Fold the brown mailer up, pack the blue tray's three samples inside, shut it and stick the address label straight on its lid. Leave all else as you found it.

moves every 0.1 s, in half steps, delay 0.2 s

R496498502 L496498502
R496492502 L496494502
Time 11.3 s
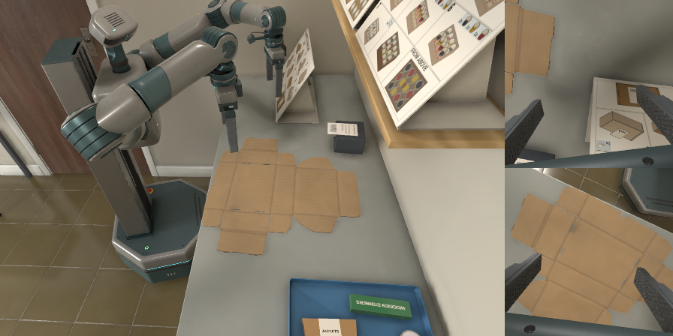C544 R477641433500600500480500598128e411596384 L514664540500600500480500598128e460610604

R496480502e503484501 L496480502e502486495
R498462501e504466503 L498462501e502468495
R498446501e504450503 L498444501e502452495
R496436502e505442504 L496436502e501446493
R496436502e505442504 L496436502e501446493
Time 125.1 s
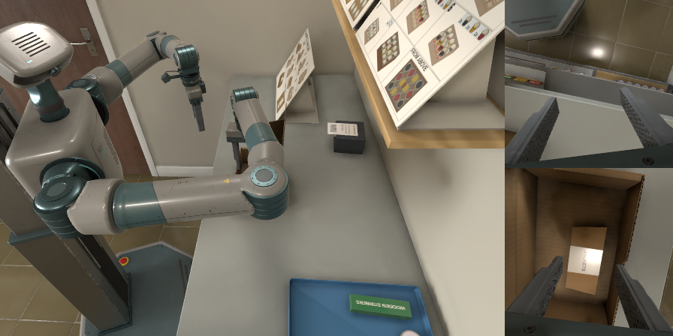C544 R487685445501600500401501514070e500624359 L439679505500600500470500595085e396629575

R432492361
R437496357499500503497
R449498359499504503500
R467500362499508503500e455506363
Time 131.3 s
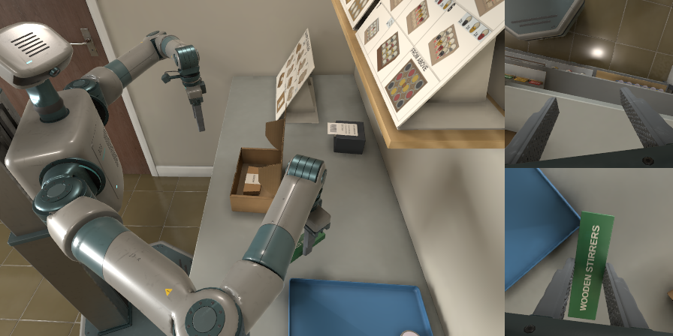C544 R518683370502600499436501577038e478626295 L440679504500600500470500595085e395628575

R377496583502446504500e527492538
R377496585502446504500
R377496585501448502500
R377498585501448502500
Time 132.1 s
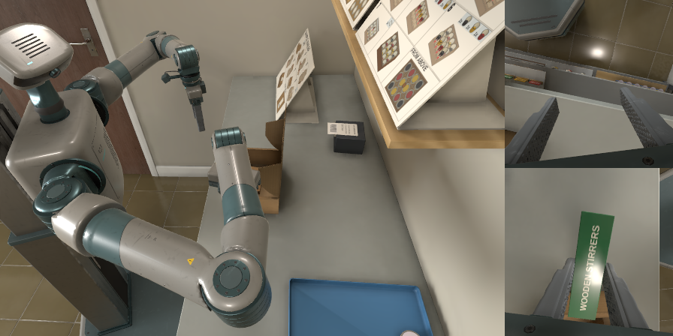C544 R477683397501600500403501526038e489624314 L440679504500600500470500595085e395628575

R507498623501486502500
R533500629
R549500631
R556502631
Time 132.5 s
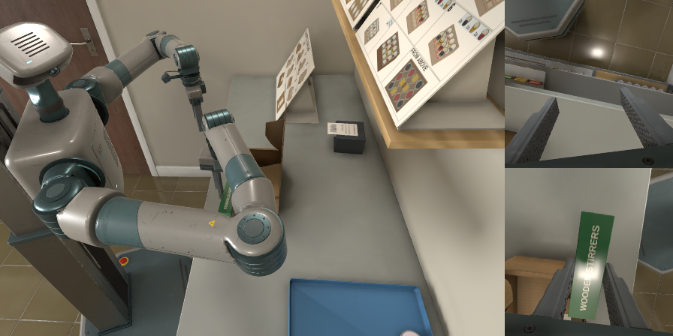C544 R475683417500600499401500514038e497622336 L440679505500600500470500595085e395628575

R559504629
R562504626
R554504605
R542502578
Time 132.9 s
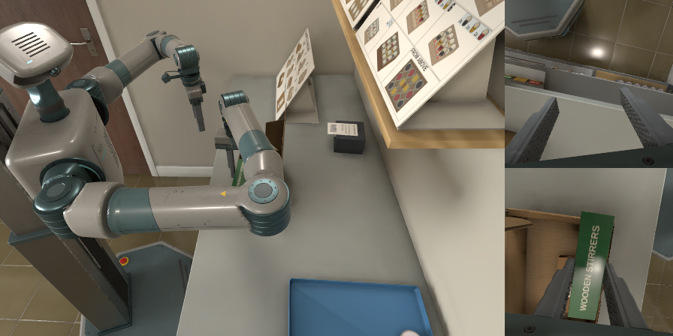C544 R485683442499600499401500514038e500623357 L440679505500600500470500595085e395628575

R525500544
hold
hold
R499498498
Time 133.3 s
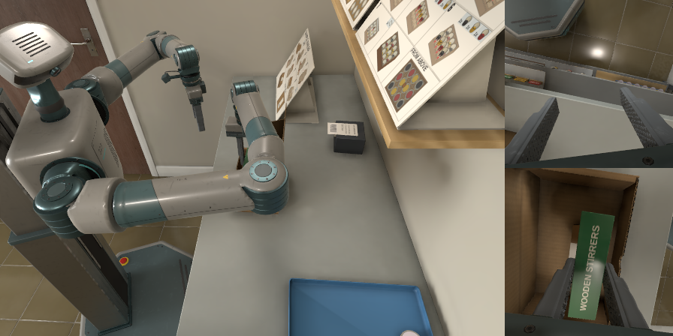C544 R489684450500600499401500514038e500624366 L440679505500600500470500595085e395628575

hold
hold
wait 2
R499498494e500498496
Re500498496
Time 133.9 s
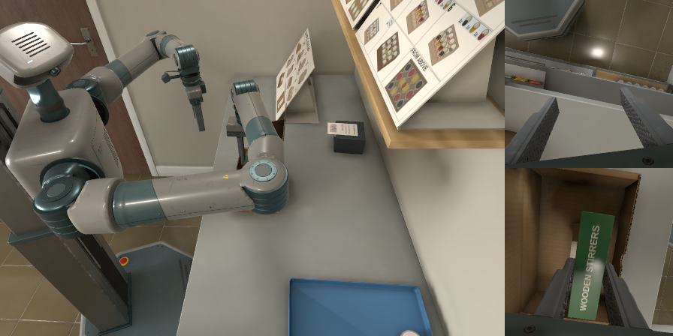C544 R490684450500600500401500514038e500624366 L440679505500600500470500595085e395628575

hold
hold
hold
R502528506
R507558512
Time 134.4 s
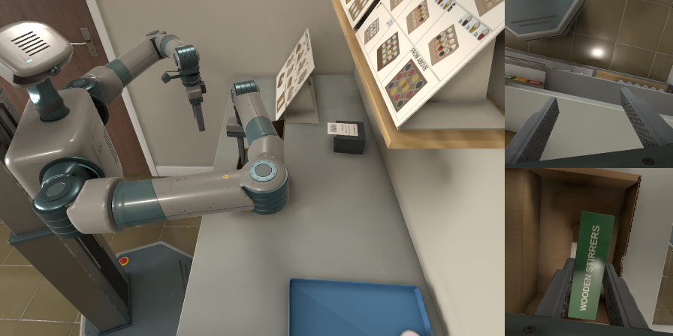C544 R490684450500600500401500514038e500623366 L439679505500600500470500595085e395628575

R509586516
R508588514
R505574507502500499500
R501552502
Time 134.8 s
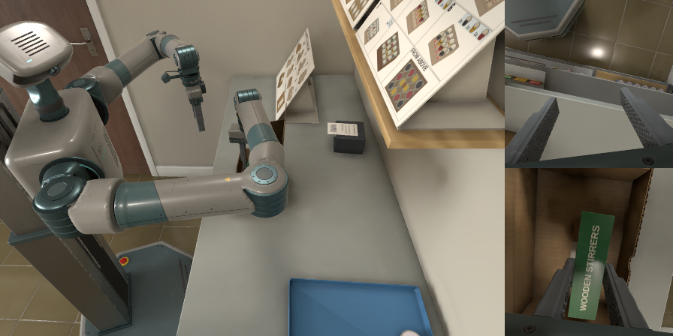C544 R491696452500600499401500514038e500631368 L440679505500600500470500595085e395628575

R498532496
R498516496502500499514
hold
R499502498
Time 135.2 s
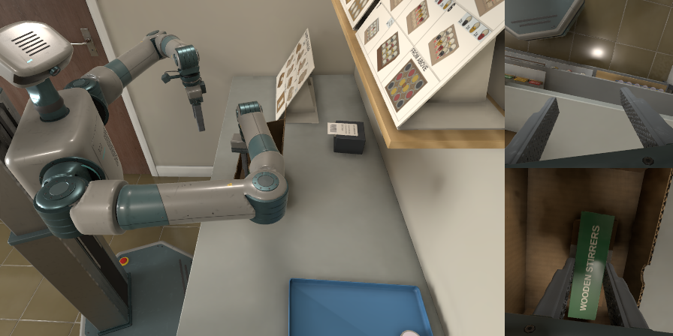C544 R491703453500600500401500514052e499635368 L439679505500600500470500595085e395628575

hold
hold
hold
R496450495
R491406489
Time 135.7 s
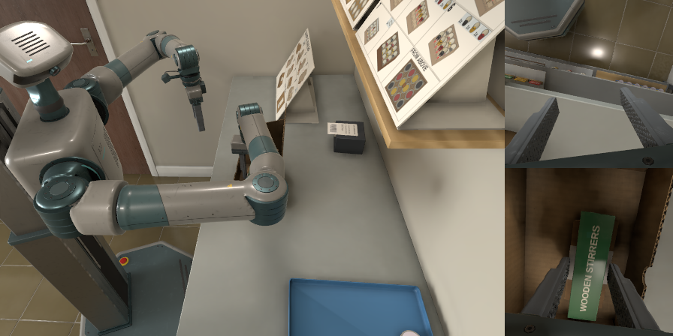C544 R491704453500600500401500514052e499636368 L440679505500600500470500595085e395628575

R480382469500500500500
R468400444498500501503
R452432414e498460429
R441460388500500500503e493472403
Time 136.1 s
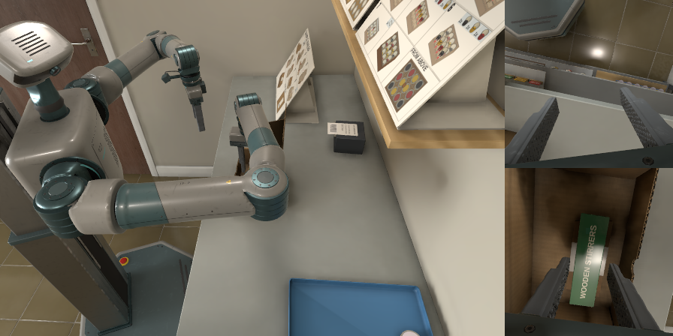C544 R490690450500600501401500514052e500626364 L439679505500600500470500595085e395628575

R434480371
R434490365
R435494362499500503500
R441498362
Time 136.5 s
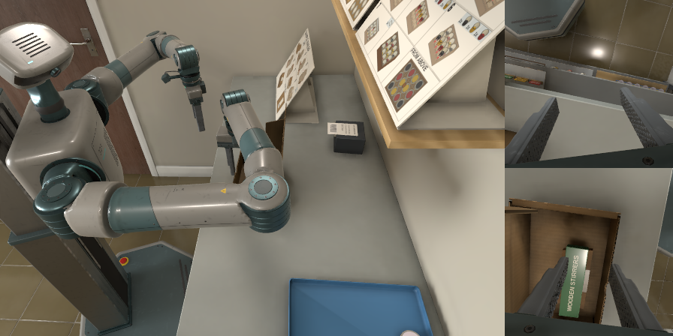C544 R481683432501600501401501514056e499623346 L440679505500600500470500595085e395628575

R457500364499504503500
R479502368499508503504e452506366
R517502377500518500500e444508367
R554502388502526499500e436508371
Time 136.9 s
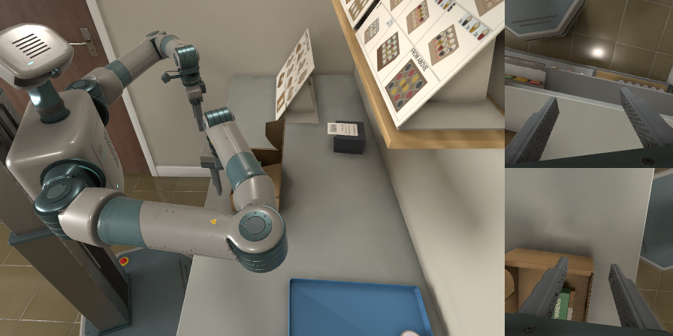C544 R473682409501600501401501515056e493624323 L439679505500600500470500595085e395628575

R587504398501534497500e437512381
R604504402503538497503
R612502405502540495500
R613502404504540494500
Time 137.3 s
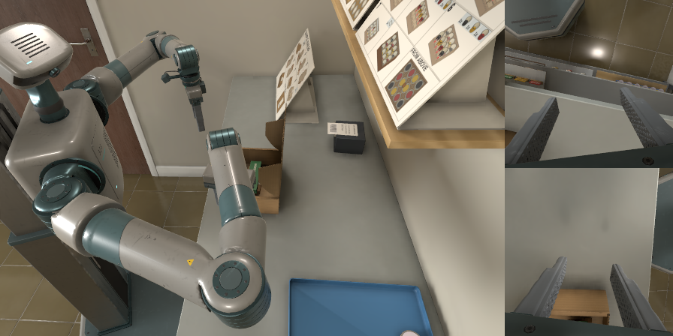C544 R486683388502600503406501533063e483625302 L440679504500600500470500595085e395628575

R614502406504540494500
R614502406504542494500
R614502406504542494500
R614502406504542494504
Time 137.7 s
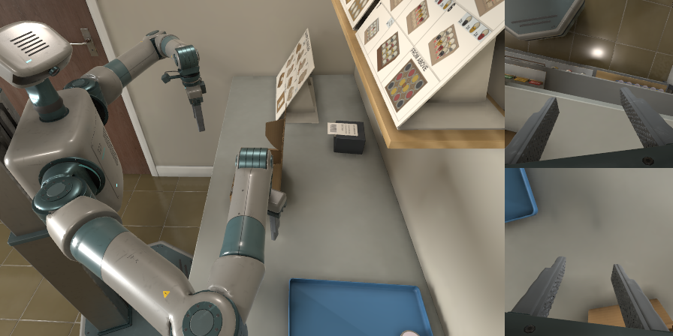C544 R503684375504600505414501552063e474627290 L440679504500600500470500595085e395628575

R614502406504542494500
R616500405503542492500
R617500407503542492500
R617500407503542492503
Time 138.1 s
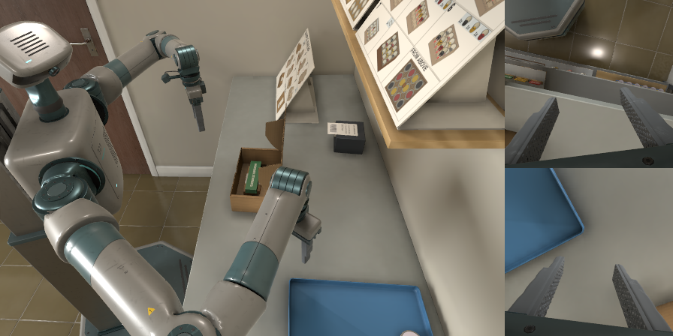C544 R523684359508600506430501571067e470629285 L440679504500600500470500595085e395628575

R615502408501542493500
R615502408501542493500
R615502408501540493500
R616502409503540492500
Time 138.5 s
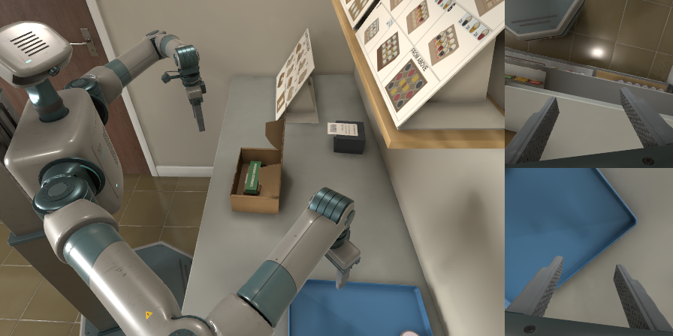C544 R546685342512599506452501588070e471629286 L440679504500600500470500595085e395628575

R614508410503540492500
R610518412503540492503
R607536415501540493500e548500558
R600552423499540492500
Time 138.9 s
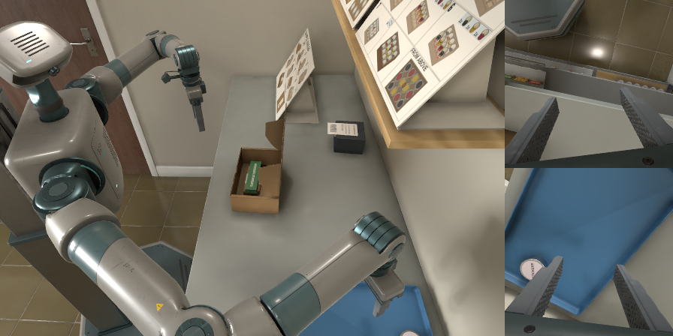C544 R564686328515599505471499596072e476630292 L440679504500600500470500595085e395628575

R584552436497534493500
R560542453497526493500
R535524474
hold
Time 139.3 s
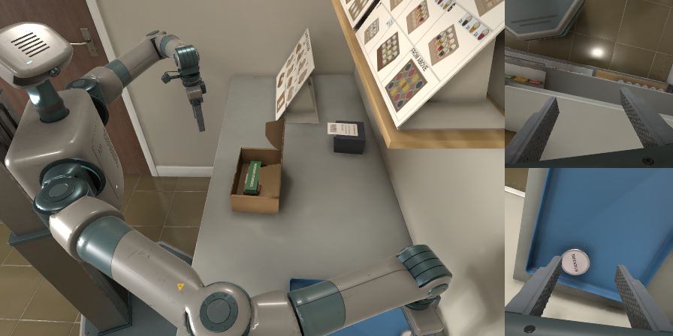C544 R580694316519598502492499600073e483631303 L440679504500600500470500595085e395628575

R504500498
hold
hold
hold
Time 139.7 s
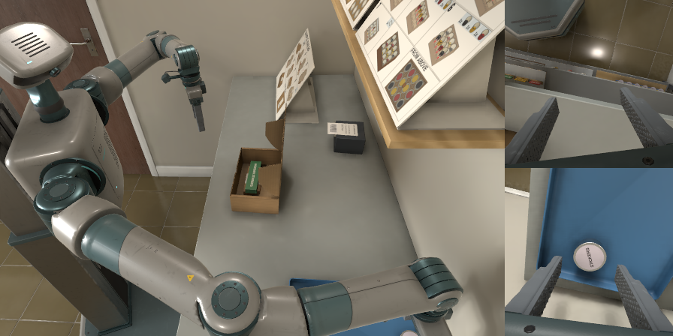C544 R583697313521598501497500600073e484632304 L440679504500600500470500595085e395628575

hold
R498496505
hold
R498496505
hold
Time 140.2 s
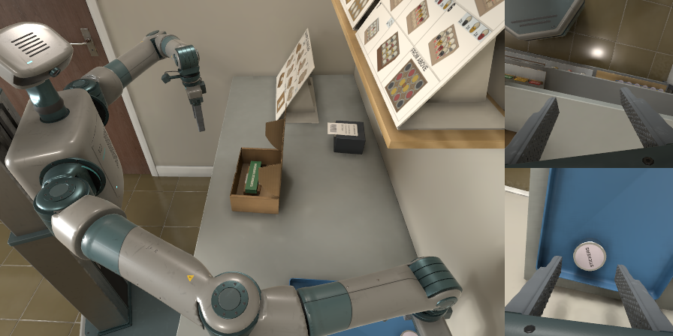C544 R583697314521598501497500600073e484632304 L440679504500600500470500595085e395628575

hold
hold
R498520501
R498540501
R496556502
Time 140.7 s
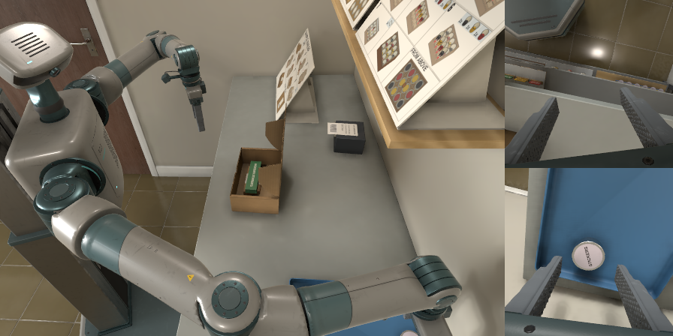C544 R584697314521598501497500600073e484632304 L440679504500600500470500595085e395628575

R496552502
R496538502
R497522499500502500460
R498508501500502500460
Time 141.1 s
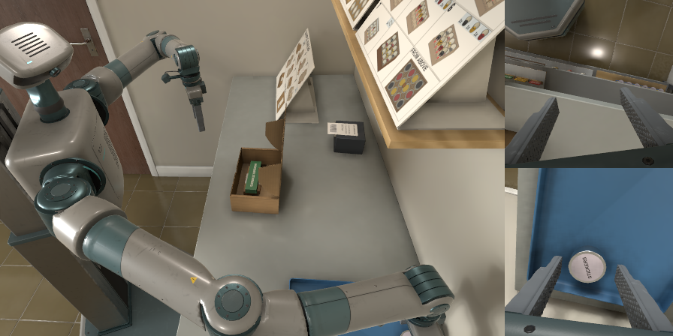C544 R584707314521598501497500600068e484637305 L440679504500600500470500595085e395628575

R498502501500500500460
R498502501500500500490
R496494502500500500490
R490454507500500500490
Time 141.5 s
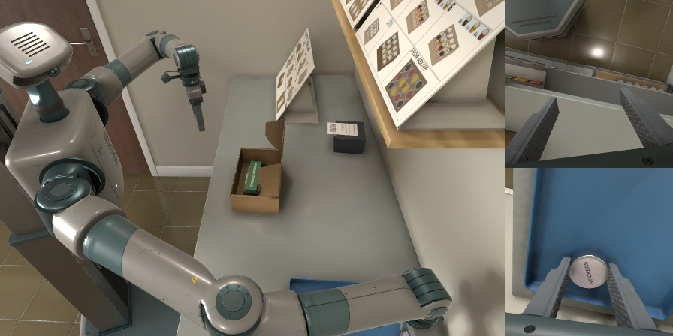C544 R584707314521598501497500600049e485637305 L440679504500600500470500595085e395628575

R479410513
R461380530500502500500
R439382546500504500500
R417410566
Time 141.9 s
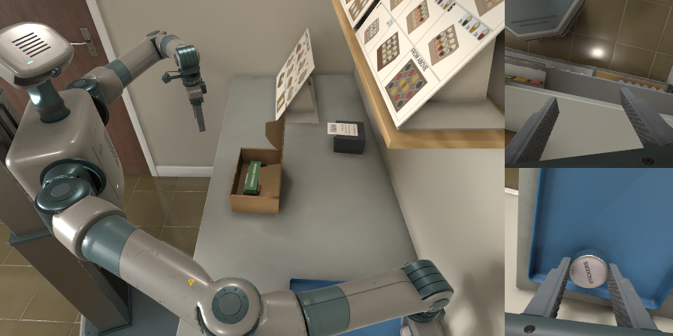C544 R581696316521598500497500600049e482632301 L440679504500600500470500595085e395628575

R402440576503504501500
R390468588503504501500
R383484593503506501500
R378492597502506504500
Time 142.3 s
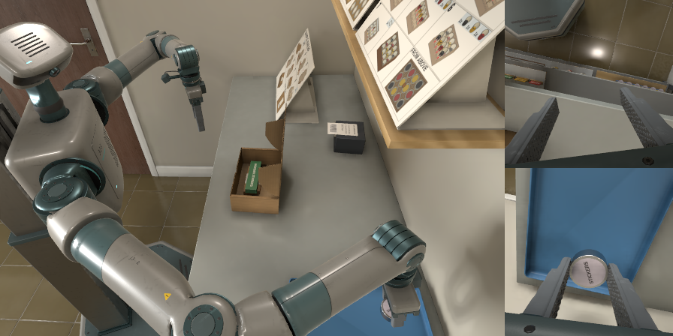C544 R566684327522598500500500600049e475628291 L440679504500600500470500595085e395628575

R377496598502506504500
R377496598e486496487
R377498598501504502500e493492494
R377496598501504502500
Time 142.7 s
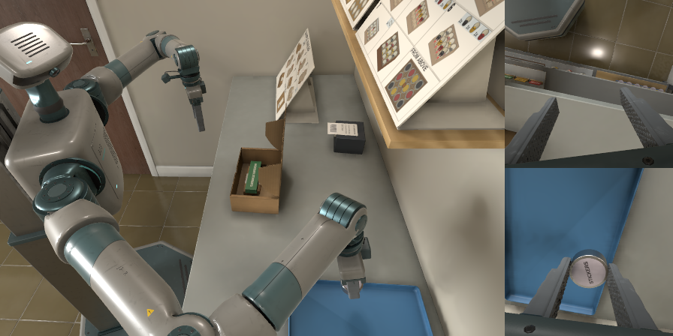C544 R545683343522598499504500600049e470628285 L440679504500600500470500595085e395628575

R377498598502506504500
R377496598
R377496598502506504500
R377496598
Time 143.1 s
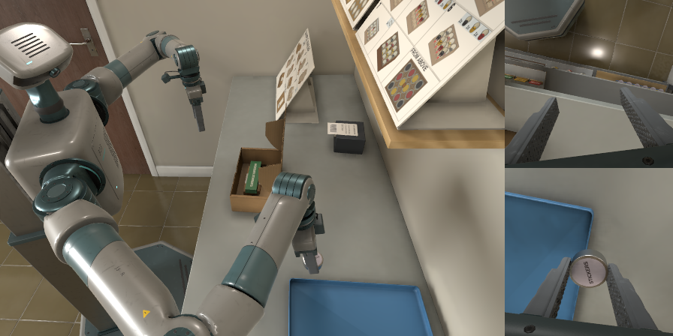C544 R522683361522598498507500600049e470627285 L440679504500600500470500595085e395628575

R377498598501504502500
R378498597501504502500e553488562
R378498597501506502500
R378496597
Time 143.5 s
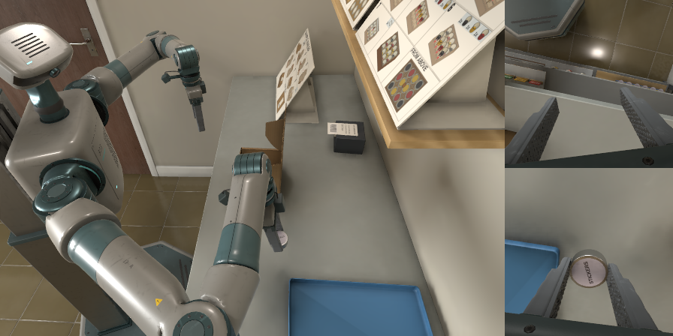C544 R504683375522598498509500600049e476626293 L440679504500600500470500595085e395628575

R379496599502506504500
R390496605
R405496610501504502500e574480644
R424498613501504502500
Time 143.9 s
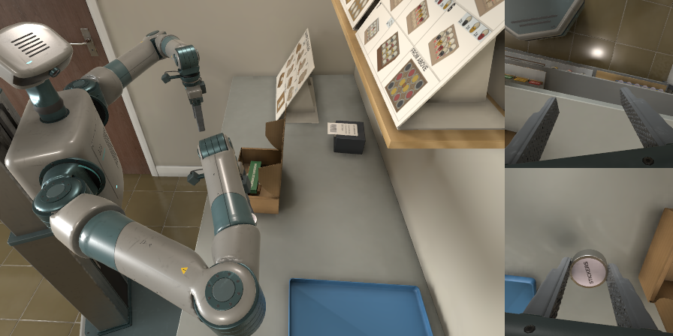C544 R484682390521598497513500599049e488624310 L440679504500600500470500595085e395628575

R444498613e553478651
R482498621e538462636
R521498626e526468623
R556500626e519482605
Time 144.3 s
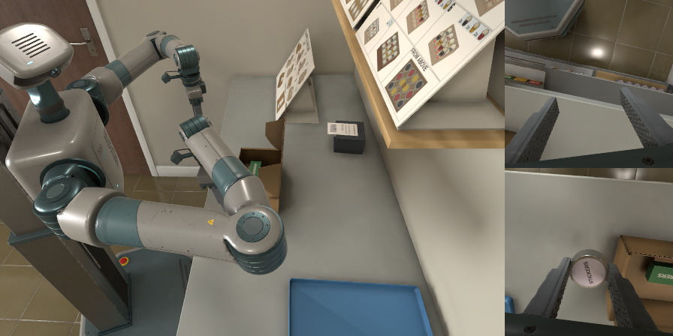C544 R474682412521598496515500599049e497619336 L440679505500600500470500595085e395628575

R578504621e513502597
R594506614
R601506605
R590504583
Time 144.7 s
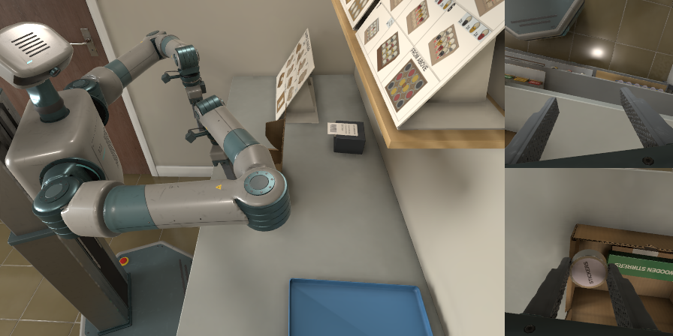C544 R484682431520598496515501599049e499617354 L440679505500600500470500595085e395628575

R570502562
R541502535
R521500515
hold
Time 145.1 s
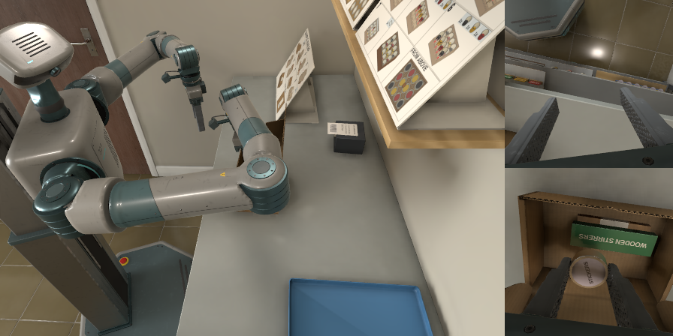C544 R496683444520598497515500599049e499618363 L440679505500600500470500595085e395628575

R501498497
hold
hold
hold
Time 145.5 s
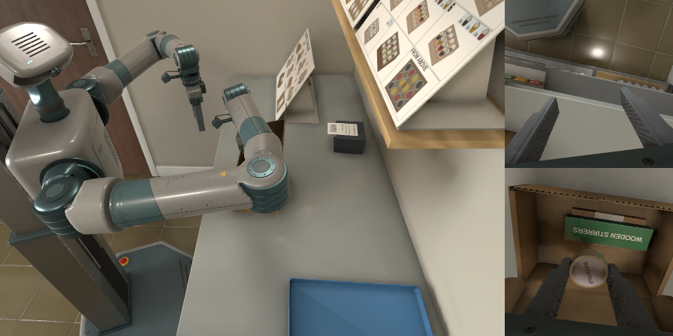C544 R497683445521598497514500599049e499619363 L440679505500600500470500595085e395628575

hold
R498498494
hold
hold
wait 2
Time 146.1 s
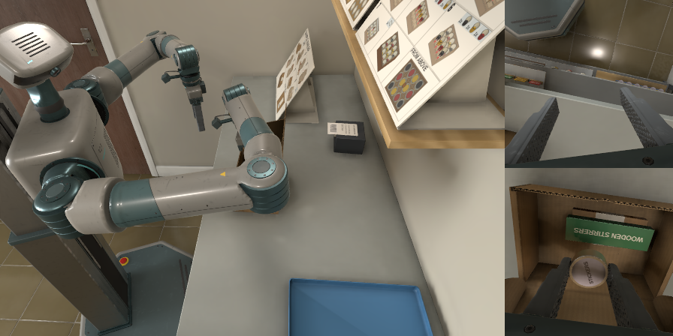C544 R497683444521598497514500599049e499619363 L440679505500600500470500595085e395628575

R527534502
R552570504
R558606504
R545614503
R523594499
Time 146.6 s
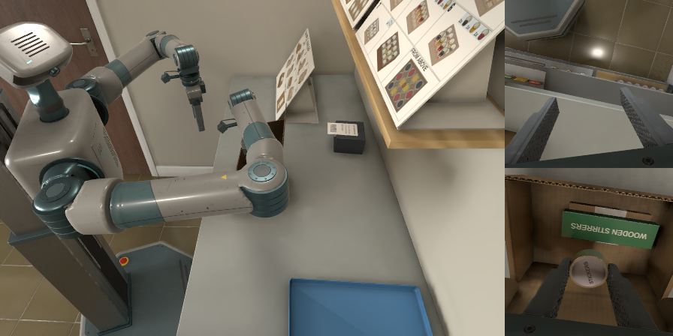C544 R504693445520598497514500599049e500625363 L439679505500600500470500595085e395628575

R508566499
R501536497
R499518498499500498515
R499508498
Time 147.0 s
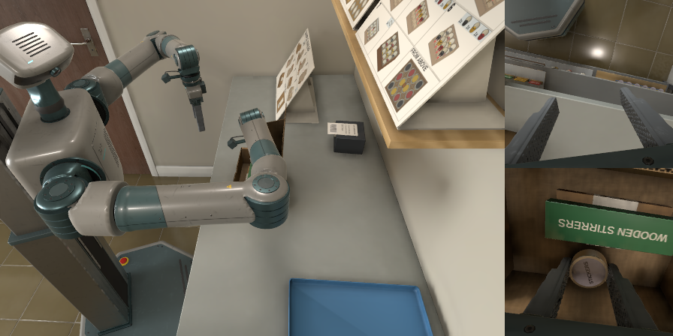C544 R507707445521598497514500599049e500633363 L439679505500600500470500595085e395628575

R499502498500500500500
hold
hold
hold
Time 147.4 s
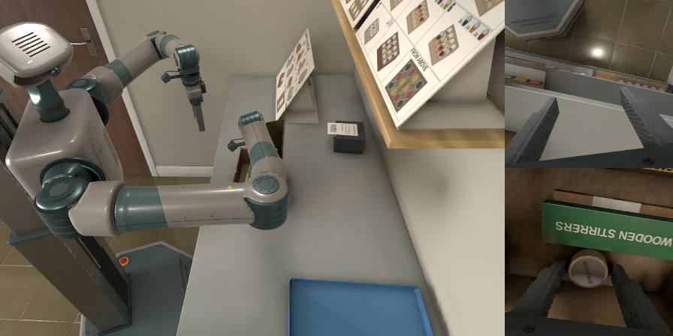C544 R507708445521598497514500599064e500634363 L440679505500600500470500595085e395628575

hold
R497454499
R495410498
R481380497
R463384494500500500497
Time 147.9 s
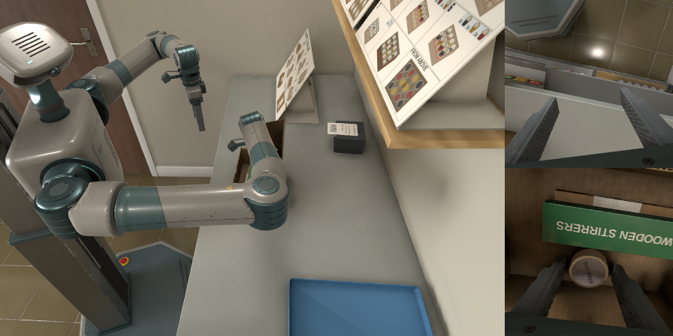C544 R507704446521598497514500599064e500630363 L440679505500600500470500595085e395628575

R435402491
R415420488
R415442488e496460510
R431458490e496466510
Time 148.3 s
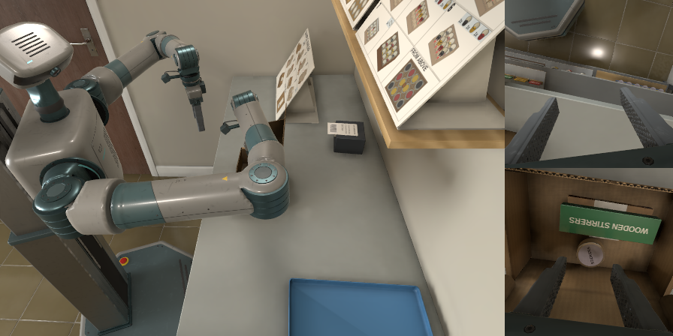C544 R500686445521598497514500599061e499620363 L439679505500600500470500595085e395628575

R456476493
hold
hold
hold
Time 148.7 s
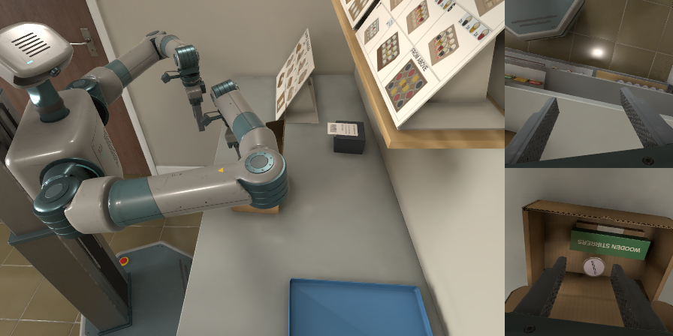C544 R489679443521598497514500599061e499615364 L439679505500600500470500595085e395628575

hold
hold
B499503497
B496513489
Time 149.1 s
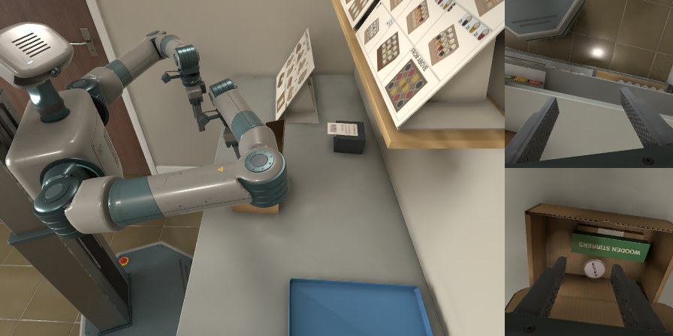C544 R489679443521598497514500599061e499615364 L440679505500600500470500595085e395628575

B493527479
B489541468
B487551460
B485557455
